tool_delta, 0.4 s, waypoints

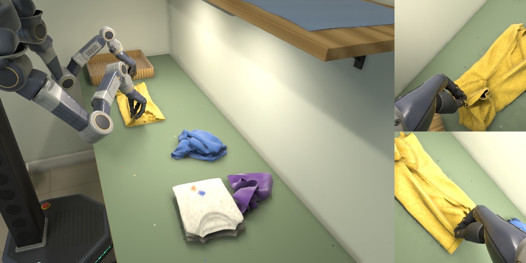R -278 739 1229, -22 97 -14, 81 26 52, 0, tips 14 42 126, 21 49 125, 3 51 127, -13 47 122, -28 49 109. L -361 693 1525, -22 97 -5, -95 -22 -21, 0, tips 11 -45 124, 23 -52 126, 4 -60 124, -13 -49 121, -28 -51 109. Base. Camera 1563, 1 56 83, 100 -1 0

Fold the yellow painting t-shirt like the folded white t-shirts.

R498514507505500500500t503518494i499491497m501494497r500500500l500500500 L497466521496499502500t505488496i497512495m500500500r500500500l500500500 B500500500
